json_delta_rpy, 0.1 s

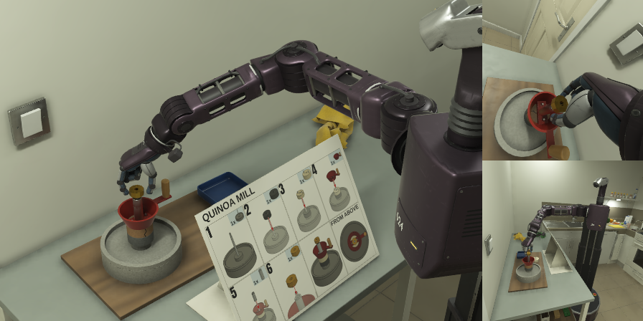R 536 -438 201, -1 0 -100, 99 -16 -1, 22, tips 12 15 104, 13 64 105, 6 37 55, -8 35 49, -19 34 45. Base. Camera 577 884 1175, -16 -81 -57, -98 19 1

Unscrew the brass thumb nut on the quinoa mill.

{"arm": {"position": {"x": 0.4, "y": -0.2, "z": 0.0}, "rotation": {"roll": -0.1, "pitch": -0.2, "yaw": -10.4}, "grip": 0.29, "middle": {"middle_x": 0.0, "middle_y": -0.4, "middle_z": 1.6}, "ring": {"ring_x": 0.0, "ring_y": -1.1, "ring_z": 1.1}, "little": {"little_x": 0.9, "little_y": -0.6, "little_z": 0.6}}}
